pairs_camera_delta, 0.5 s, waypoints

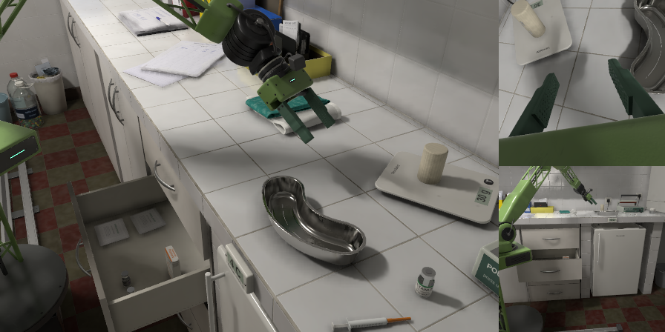R 142 -72 907, 60 80 -6, -64 43 -64, 72. Base. Camera 1059, -1 -83 -55

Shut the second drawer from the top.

position x=-1 y=-1 z=-2 rotation rx=+0.0 ry=+0.1 rz=-0.1 | base forward=-108 left=+83 turn_left=-8.2
